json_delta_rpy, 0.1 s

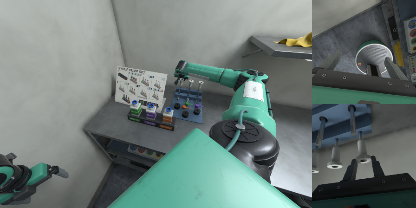R 586 -734 160, 30 -57 -77, 89 46 0, 36. L 436 232 119, 0 0 -100, 0 -100 0, 110. Base. Head -40 44. Camera 117 -53 633, 55 -46 -70, -64 -77 0

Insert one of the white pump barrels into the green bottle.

{"right": {"position": {"x": -0.3, "y": 0.2, "z": 5.5}, "grip": 0.27}}
